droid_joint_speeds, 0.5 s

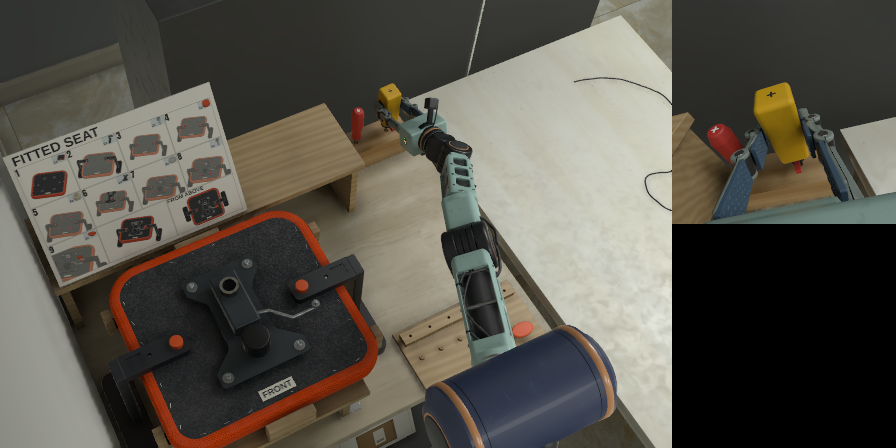R joints 20 91 -22 32 125 32 66, 899 -295 177, 93 1 -36, 1 -100 1, 42. Torso joints 410. Base. Camera -265 526 1865, 46 -27 -84, -47 -88 3

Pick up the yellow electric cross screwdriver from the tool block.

[-0.05, -0.24, -0.02, 0.28, -0.01, 0.05, 0.00, 0.80, -0.001, 0.000, 0.000, 0.000]
